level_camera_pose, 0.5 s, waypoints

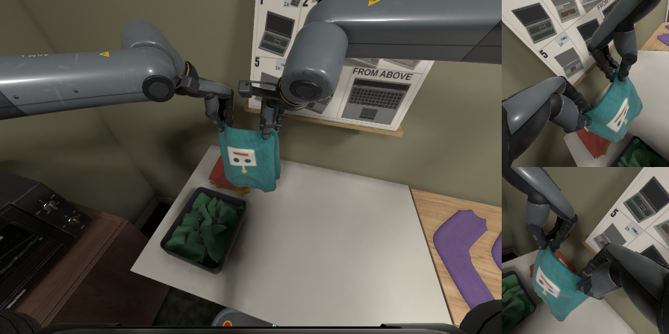R 38 289 376, -13 99 2, -5 -2 100, 2, tips 20 35 124, 24 53 126, 6 52 125, -13 48 121. L -67 293 404, 13 99 -7, -64 3 -77, 2, tips 12 -35 124, 24 -52 125, 6 -54 127, -13 -48 121. Base. Head 0 49. Camera 640, 0 75 66, 100 0 0
R509572344487599502495498600002t500500500i500500500m500500500r500500500 L483573351513599493436503423002t500500500i500500500m500500500r500500500 B500500500 E500500

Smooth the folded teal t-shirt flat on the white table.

R505573346488599503495497600000t503537481i498475488m500489494r501500500 L478573354513599495437504423000t510463482i498524488m500517491
